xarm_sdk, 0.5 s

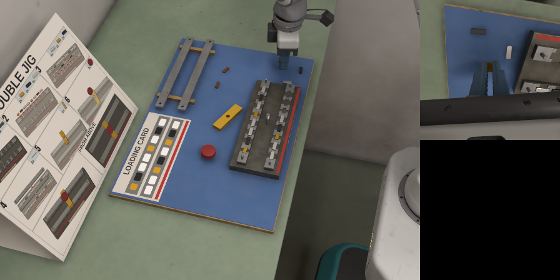R 460 -263 51, 1 0 -100, -29 96 -1, 7. Camera 269 738 991, 23 -59 -77, -94 -33 -3
arm.set_servo_cartesian([459.6, -262.8, 51.4, -179.6, 0.4, -163.1])
arm.set_gripper_position(52)

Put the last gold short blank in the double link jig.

arm.set_servo_cartesian([451.0, -233.5, 69.9, -179.6, 0.3, -144.9])
arm.set_gripper_position(0)
